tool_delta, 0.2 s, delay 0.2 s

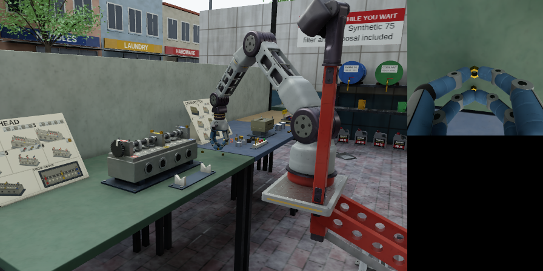R 90 378 1566, 3 100 6, -93 0 37, 7, tips 18 -12 146, 18 11 146, -18 5 144, -18 -6 144. Base. Camera 441, 0 20 98, 100 -2 0

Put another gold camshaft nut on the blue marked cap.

R527533411496501445493t500514494i500478490m500484492r500515492
